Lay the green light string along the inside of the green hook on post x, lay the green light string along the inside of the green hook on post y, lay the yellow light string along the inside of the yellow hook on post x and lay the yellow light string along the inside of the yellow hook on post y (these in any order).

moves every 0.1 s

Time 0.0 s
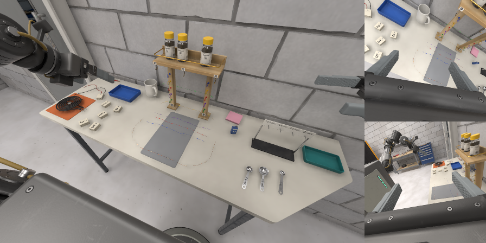C547 R573543309404507529529509595110e644583243 L429561352524573564597486480110e358511281

L500500500500500500460
L501502501499499498460
L501504502498497494460
L503508503496495489460
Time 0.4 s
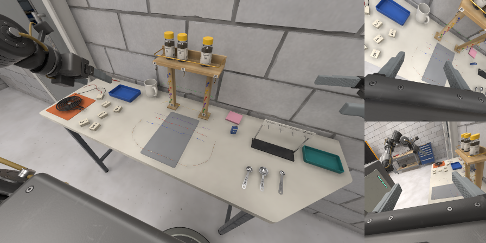C547 R573543309404507529529509595110e643583243 L430562353526573563597481483078e357512282

L504512505494492484460
L506517507492490480460
L507520509491488477463
L509523510490487475500e489556515
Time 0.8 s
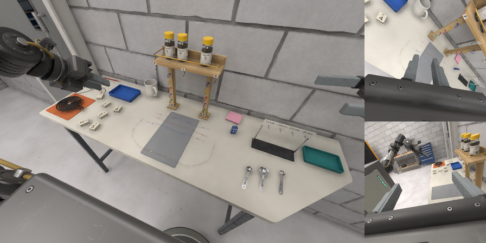C547 R573543309405507529529509595110e644583243 L432569356537571560589454499021e353526286

L512524511490488474500e492541505
L514526512490488475500e494518495
L515530514490487474500e496508493
L519534517490486473500e499513502
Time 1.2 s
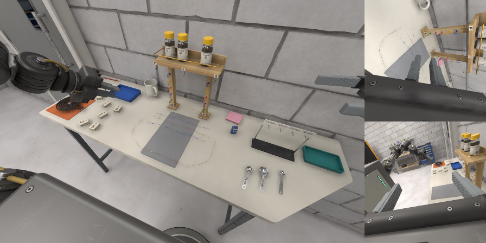C546 R573543309404507529529509595110e644583244 L438580361551564558566428521020e351538287

L523538521490486473500
L528543525490488475500
L534545528492489478500
L541546529494491482500
